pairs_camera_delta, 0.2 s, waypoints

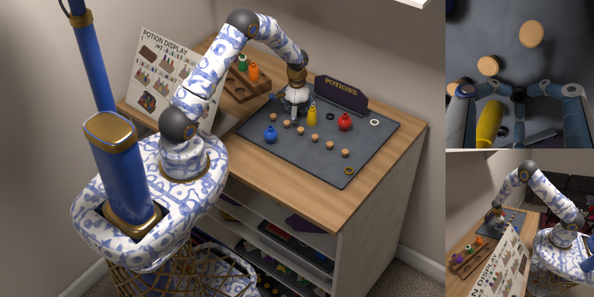R 267 -119 2058, 8 69 72, 26 -71 66, 26, tips 0 -21 131, 18 10 131, -18 10 132. Base. Camera 1409, -7 -70 -71

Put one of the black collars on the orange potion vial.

position x=-6 y=-32 z=-28 rotation rx=+0.1 ry=+0.7 rz=+0.7 grip=-15 thumb thumb_x=+0 thumb_y=+2 thumb_z=+0 index index_x=-3 index_y=-2 index_z=-1 middle middle_x=+3 middle_y=-2 middle_z=-1 | base forward=+0 left=+0 turn_left=+0.0
